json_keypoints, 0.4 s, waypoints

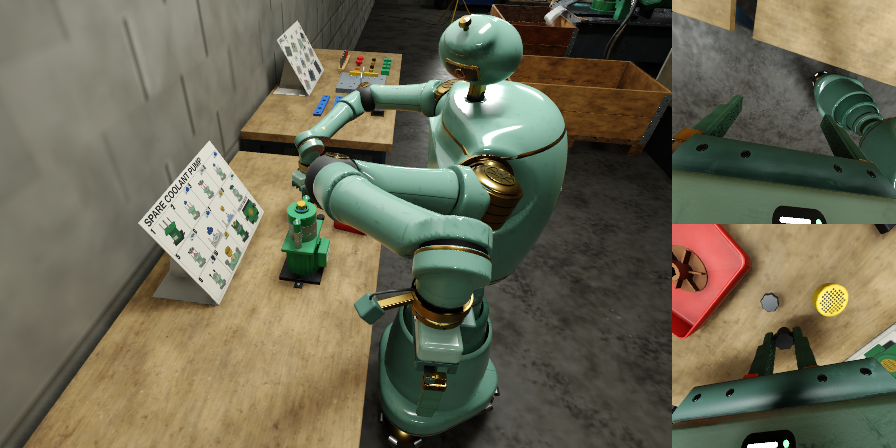R 484 -184 71, 1 0 -100, 67 74 1, 25. L 205 580 360, 0 0 -100, 0 -100 0, 110. Base. Camera 299 899 853, 7 -78 -63, -99 -10 2
{"right": {"points": [482.4, -184.4, 191.0, 468.4, -200.7, 70.8, 498.9, -167.2, 71.2]}, "left": {"points": [205.2, 579.8, 480.1, 205.1, 514.5, 360.3, 205.0, 644.5, 360.0]}, "base": [0.0, 0.0, 0.000]}

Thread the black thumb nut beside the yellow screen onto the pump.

{"right": {"points": [481.2, -147.9, 267.3, 481.6, -157.1, 147.2, 482.1, -137.1, 147.3]}, "left": {"points": [205.5, 579.3, 480.0, 205.4, 514.2, 360.0, 205.4, 644.2, 360.0]}, "base": [0.0, 0.5, 0.000]}
